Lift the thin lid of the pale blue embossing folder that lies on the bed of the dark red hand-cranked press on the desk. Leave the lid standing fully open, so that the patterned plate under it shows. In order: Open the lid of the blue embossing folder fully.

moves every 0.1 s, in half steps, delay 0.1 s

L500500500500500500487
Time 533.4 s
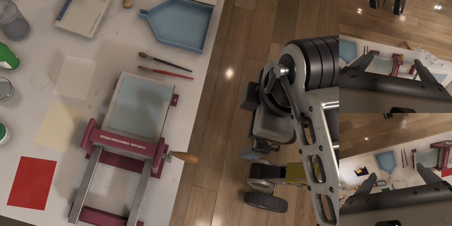C572 R533606367500600500475500403110e595563401 L542620289500600500475500403110e558574220

L492514509498508503500
L482538522492522509468
L472564542486538515500
L463586557482552522477
L459596567480558525500e461518584
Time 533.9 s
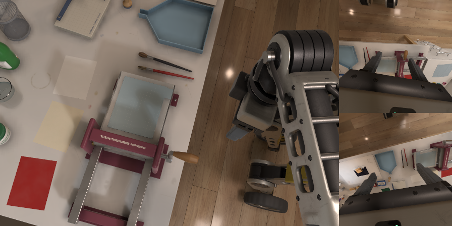C572 R533606367500600500475500403110e595563401 L536633297488599492452487413049e551577230

L459600571480560525481e464522593
L460598574482562526500e470528592
L458598573482562526500e476534589
L456598569482562526500
L452600567483562527500
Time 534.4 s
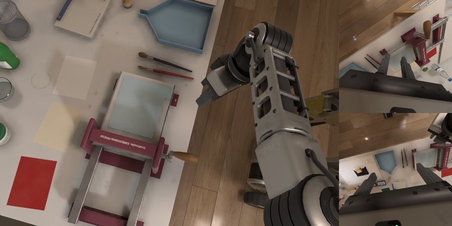C572 R533606367500600500475500403110e595563401 L525659316460591489420459456030e544585255

L453594558484558526500
L454582545485550524500
L460564532489538519500e499532539
L468544518493528512500
L481524507496516507500
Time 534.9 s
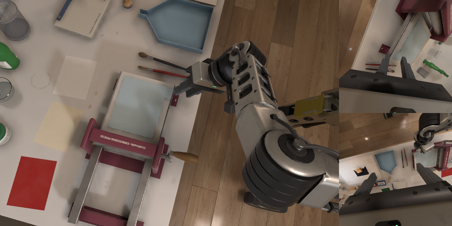C572 R533606367500600500475500403110e595563401 L514679327442581498419441497030e543596267

L492510502500506504500
L497502501
hold
hold
L498502499499500502500
L493512500499500513500
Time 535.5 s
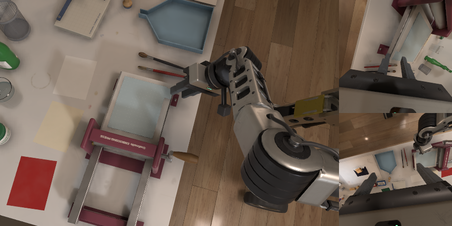C572 R533606367500600500475500403110e595563401 L513681327440580500420440499030e542597267

L487522502499500528500
L485522505500500535500e503542530
L484516507501500533500e502546520
L485510505502500520500e501540505
L486504503500500507500e499526497
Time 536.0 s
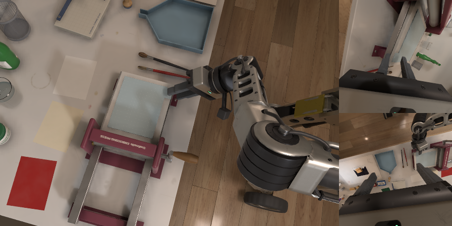C572 R533606367500600500475500403110e595563401 L509685328422563499437422500030e543607272

L487494502e498512492
Re499496502 L495492501e497508489
L497490501
L497488501
L492484502
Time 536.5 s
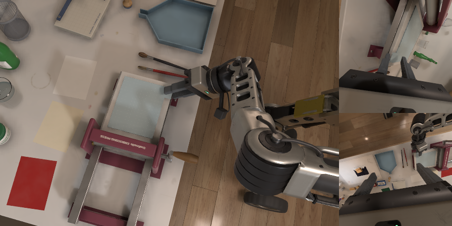C572 R533605367500600500475500403110e595563401 L507684329422562499438422500031e543608270

L489480503
L484478504
L478474505
L475462506501502503500
L475450506501506503500
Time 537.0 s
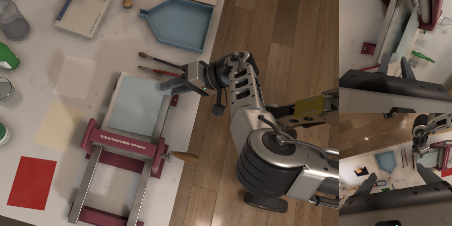C572 R533606367500600500475500403110e595563401 L504678330421562500438421500030e542604269

L469438509501508503500
L460432511502508504500e500460484
L449432514502508504500e502460485
L441438516502510504500e502468492
L433448518502510504500
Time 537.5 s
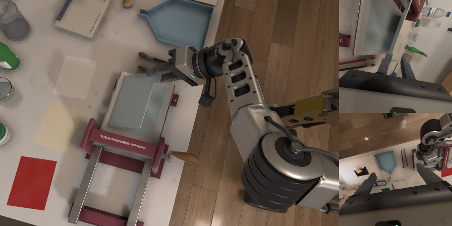C572 R533606367500600500475500403110e595563401 L493661333420559506441420503030e542594265

L428458519501510505500
L426472518502508504500
L428484519502508504500
L433494518501508503500
L442502518501508503500
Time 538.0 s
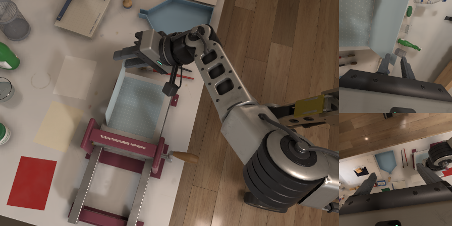C572 R533606367500600500475500403110e595563401 L473652337418556514444417506030e543596268

L451508515502506504500
L460510511
L469510509502504501500e504514521
L477510507
L484508504501502503500
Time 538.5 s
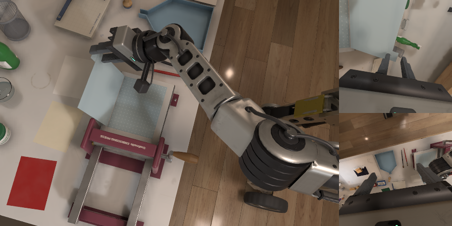C572 R533606367500600500475500403110e595563401 L461654341418555518446416508030e543601273

L491506504
L495504501500502500500
hold
L500500500
hold
